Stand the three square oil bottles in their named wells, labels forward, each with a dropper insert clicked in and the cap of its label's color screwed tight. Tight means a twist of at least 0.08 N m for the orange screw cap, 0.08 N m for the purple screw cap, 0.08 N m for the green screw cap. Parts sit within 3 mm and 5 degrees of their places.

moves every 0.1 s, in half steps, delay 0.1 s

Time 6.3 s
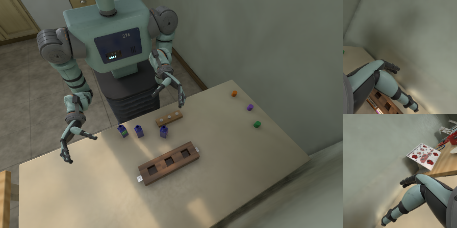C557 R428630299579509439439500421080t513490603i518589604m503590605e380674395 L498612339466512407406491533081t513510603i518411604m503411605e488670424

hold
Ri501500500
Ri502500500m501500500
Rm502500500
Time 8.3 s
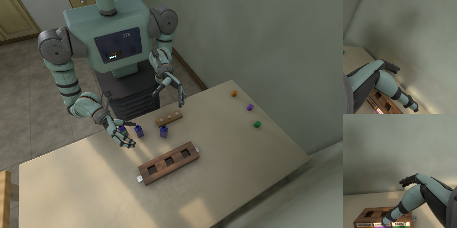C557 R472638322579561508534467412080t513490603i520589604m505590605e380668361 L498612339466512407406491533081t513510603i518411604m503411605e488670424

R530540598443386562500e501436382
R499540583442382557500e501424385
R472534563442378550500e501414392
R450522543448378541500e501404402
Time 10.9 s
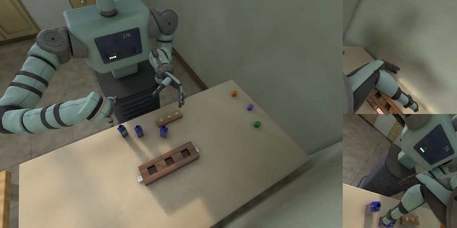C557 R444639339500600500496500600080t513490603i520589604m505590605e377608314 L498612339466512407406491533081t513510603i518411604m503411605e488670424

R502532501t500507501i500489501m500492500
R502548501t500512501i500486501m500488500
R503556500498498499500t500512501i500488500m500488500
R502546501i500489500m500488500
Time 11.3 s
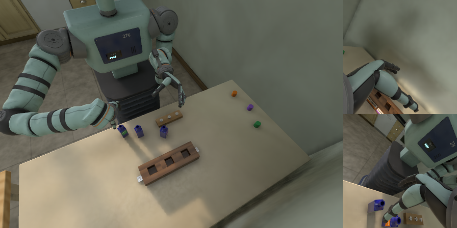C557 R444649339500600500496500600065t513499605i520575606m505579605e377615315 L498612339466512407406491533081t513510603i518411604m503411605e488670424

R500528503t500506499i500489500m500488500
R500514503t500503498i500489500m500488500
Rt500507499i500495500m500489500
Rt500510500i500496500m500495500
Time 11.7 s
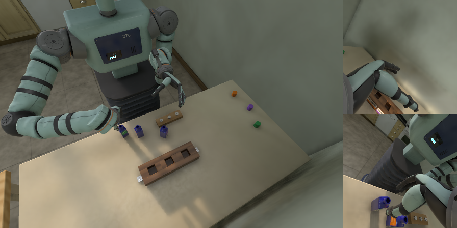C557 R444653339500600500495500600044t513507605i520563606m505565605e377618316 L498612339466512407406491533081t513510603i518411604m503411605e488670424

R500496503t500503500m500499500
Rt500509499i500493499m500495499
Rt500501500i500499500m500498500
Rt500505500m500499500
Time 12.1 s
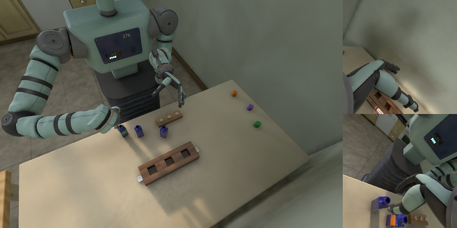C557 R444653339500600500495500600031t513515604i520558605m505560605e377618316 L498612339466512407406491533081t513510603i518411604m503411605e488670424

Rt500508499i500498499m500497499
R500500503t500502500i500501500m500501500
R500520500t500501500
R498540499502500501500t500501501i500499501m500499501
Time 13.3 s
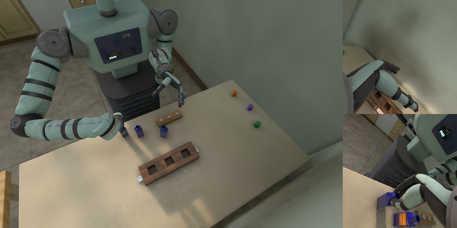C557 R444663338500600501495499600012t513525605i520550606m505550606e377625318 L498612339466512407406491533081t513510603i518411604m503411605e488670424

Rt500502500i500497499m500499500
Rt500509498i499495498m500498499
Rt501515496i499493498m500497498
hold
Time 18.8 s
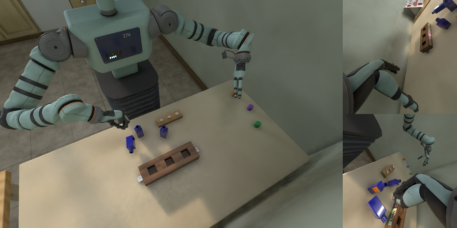C557 R455645325522596481593486535000t515536602i519544605m505542602e357632329 L574633370521592467531525592081t513510603i518411604m503410605e558631468

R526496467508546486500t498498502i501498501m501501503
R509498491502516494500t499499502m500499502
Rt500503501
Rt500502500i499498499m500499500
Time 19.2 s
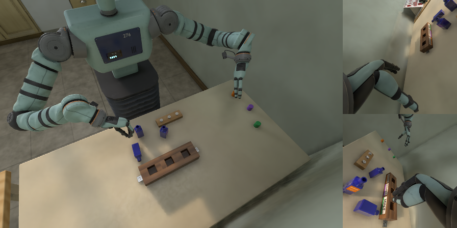C557 R460645319523595479597477507000t513533605i521542606m505543605e360636329 L574633370521592467531525592081t513510603i518411604m503410605e558631468

R497498500500500500500t500506498i498496499m500497499
R504504488506494505500t500501499i500501500m500501500
R513512472515486513500t500489501i501513502m500513501
R522522456529478521500t500477501i501523501m500521501
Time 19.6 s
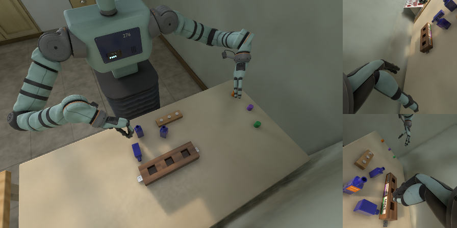C557 R461646317521596483598480509000t513534604i520542606m505543605e363633327 L574633370521592467531525592081t513510603i518411604m503410605e558631468

R526532443545472527500t500476500i501522500m500523500
R528536441554470531500i499514499m500517499e600466456
R527536445559472530500t500492499i499509499m500509499e622468464
R523534455557478526500i499505499e627470478
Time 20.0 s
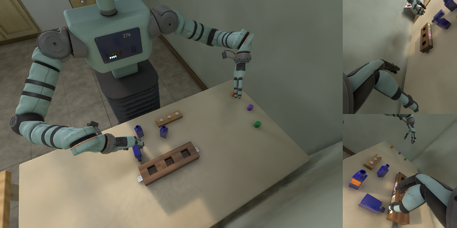C557 R466654306499598521596495526042t513511605i521565606m506567606e384626318 L574633370521592467531525592081t513510603i518411604m503410605e558631468

R516532464550484523500
R508532481540488519500
R500532500522494511500
R493526510508498506500
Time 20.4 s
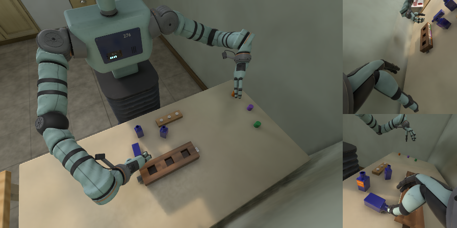C557 R470661301480583552593499537047t512509605i520569605m506569605e405621318 L575633370521592467531525592081t513510603i518411604m503410605e558631468

R491514509
hold
hold
hold
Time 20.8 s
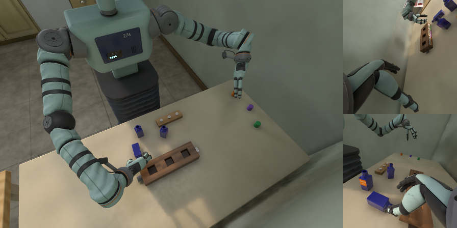C557 R469664302479582553593500538047t512509605i520569605m506569605e406622319 L574633370521592467531525592081t513510603i518411604m503410605e558631468

hold
hold
hold
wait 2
R494498501
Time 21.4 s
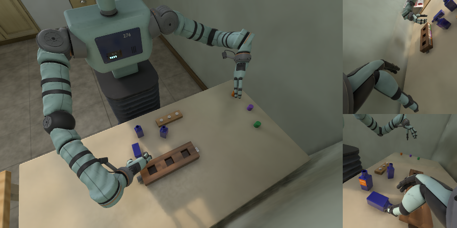C557 R469664302479582553593500538047t512509605i520569605m506569605e406622318 L574633370521592467531525592081t513510603i518411604m503410605e558631468

hold
R494496501
hold
hold
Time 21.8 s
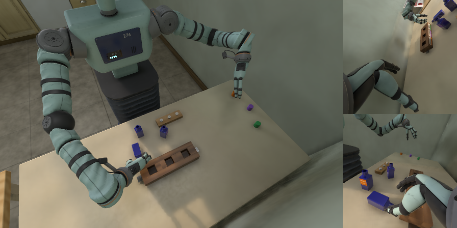C557 R468664302479582553593500538047t512509605i520569605m506569605e405623318 L574633370521592467531525592081t513510603i518411604m503410605e558631468

R494514515500498500500
R489534529500496500500
R484548536
R482552536
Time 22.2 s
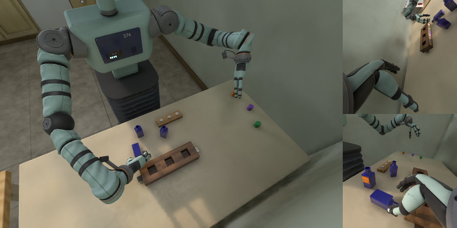C557 R466673308478582553592500539047t512509605i520569605m506569605e401628320 L574633370521592467531525592081t513510603i518411604m503410605e558631468

R484542533
R488530523t500504500i500497500m500497500
R492514511t500506500i500495500m500495500
Ri500495500m500495500
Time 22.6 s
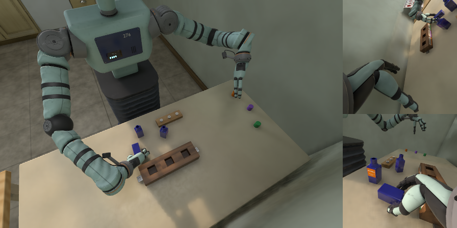C557 R464678312478582553592500539042t513512605i520567605m506567605e397633322 L574633370521592467531525592081t513510603i518411604m503410605e558631468

R497498500t500505500i500495500m500495500
Rt500504500i500495500m500495500
Rt500504500i500495500m500495500
Rt500504500i500495500m500495500
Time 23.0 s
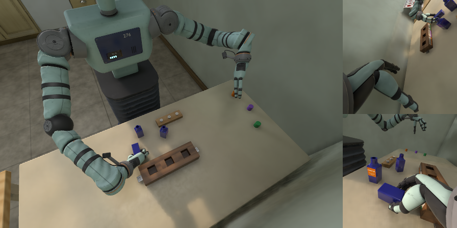C557 R464678312478582553592500539031t513517605i520561605m506561605e397633322 L574633370521592467531525592081t513510603i518411604m503410605e558631468

Rt500505500i500495500m500495500
Rt500503499i500499499m500499499
Rt501510498i499496499m500496498
Rt501517495i499493498m499493497
Rt501518495i499492498m499492497
Rt501518495i499491498m499491497
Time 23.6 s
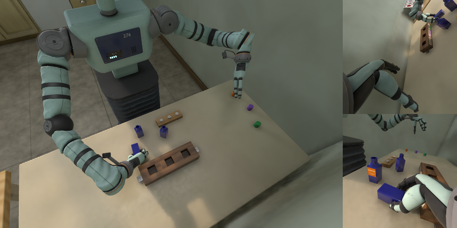C557 R464678312478582553592500539027t513519604i520559605m505559605e397633322 L574633370521592467531525592081t513510603i518411604m503410605e558631468

Rm500491497
Rt502517496
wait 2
R498474503
R496452502496500499500
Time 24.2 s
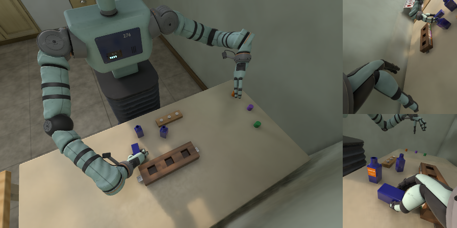C557 R464678312478582553592500539027t512519604i520559605m505559605e396633322 L574633370521592467531525592081t513510603i518411604m503410605e558631468

R490440500478506496500
R483438500459512495500
R476452500443514494500
R471470499431518493500
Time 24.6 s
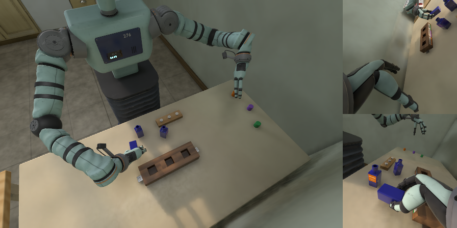C557 R461666311483595528595507531027t513519604i520559605m505559605e382629320 L574633370521592467531526591081t513510603i518411604m503410605e558631468

R471480499427520492500
R473484500425518491500
R474488499427518489500e447518526
R474490499427520489500e457532533
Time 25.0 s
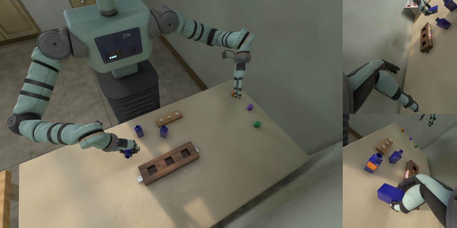C557 R456663309490598481598512513027t513519604i520559605m505559605e366630324 L574633370521592467531525591081t513510603i518411604m503410605e558631468

R474492499425520491500e468544538
R472496497425518491500
R475510497431518490500
R478522496440516491500
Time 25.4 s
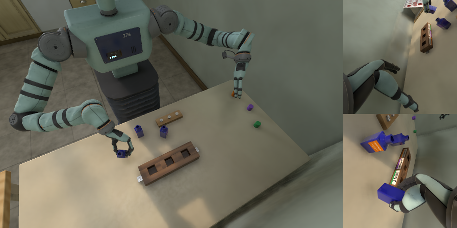C557 R451661306492574433600505493027t513519604i520559605m505559605e359641334 L574633370521592467531525591081t513510603i518411604m503410605e558631468

R486532499462510498500
R493536503
R499522502497500500500
hold
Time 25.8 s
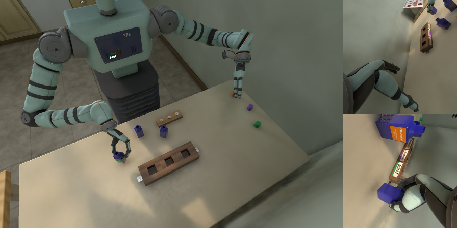C557 R449668306489558419599500487027t513519604i520559605m505559605e358647340 L574633370521592467531525592081t513510603i518411604m503410605e558631468

R497500500
hold
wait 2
Rt500517495
hold
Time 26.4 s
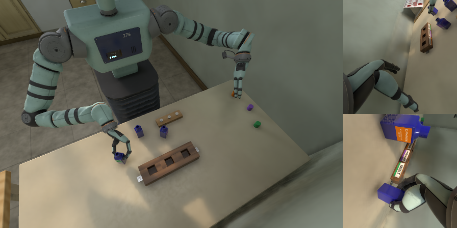C557 R449668305489558419599500487027t513519604i520559605m505559605e357647340 L574633370521592467531525592081t513510603i518411604m503410605e558631468

R500496500
hold
hold
hold
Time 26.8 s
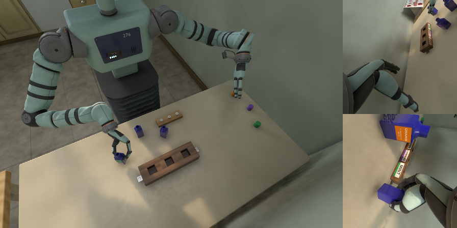C557 R449668305489558419599500487027t513519604i520559605m505559605e358647340 L574633370521592467531525592081t513510603i518411604m503410605e558631468

R499500502499500502500
R499504504498500503500
R499508504499500504500
R499508504
R498508503
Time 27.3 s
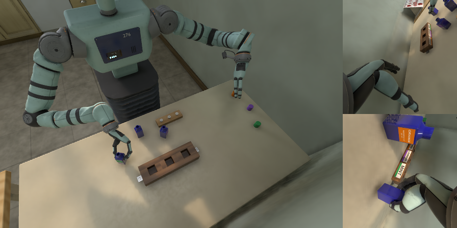C557 R449670306488557419599502487027t513519604i520559605m505559605e359648340 L574633370521592467531525592081t513510603i518411604m503410605e558631468

R499508502
R499506502
R497504500
R497500500
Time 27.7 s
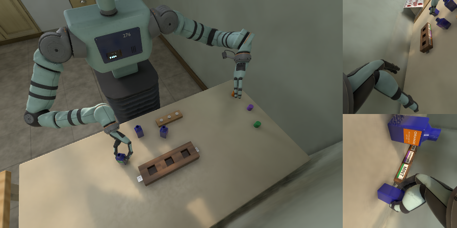C557 R449672306488557419599502487027t512519604i520559605m505559605e358648341 L574633370521592467531525592081t513510603i518411604m503410605e558631468

hold
hold
R497498500500498500500t501512498i500494499m500494499
R496498502500496500500t500504500i500498500m500498500
R497498500500498500500t500499500i500501500m500501500
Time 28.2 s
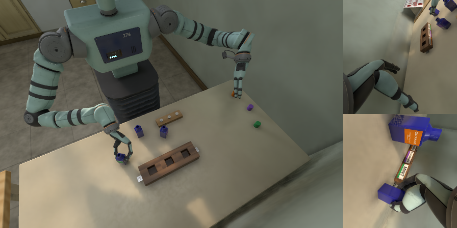C557 R449672306489557419599502488027t512519604i520559605m505559605e358648341 L574633370521592467531525592081t513510603i518411604m503410605e558631468

R497496500500502500500t500499500i500501500
R497494500500504500500t500498500i500502500m500502500
R499490502t500498500i500503500m500502500
R499476502t500494500i500506500m500506500
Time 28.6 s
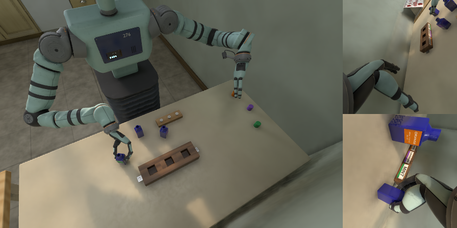C557 R449671306488557419599502487031t512517605i520561605m505561605e359648341 L574633370521592467531525592081t513510603i518411604m503410605e558631468

R497458500502498501500t501493500i500507500m500508500e502484480
R496438499508490506500e495458462
R491428499516478512500
R486442499529460521500
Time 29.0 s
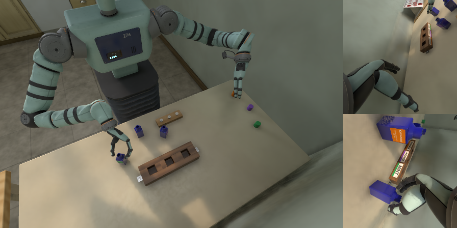C557 R449661306491560421600506493045t513510605i520568605m505569605e357639334 L574633370521592467531525592081t513510603i518411604m503410605e558631468

R481464499540444526500
R477474498541436525500e460378466
R475478497540434519500e471404482
R476480495537430514500e487432488
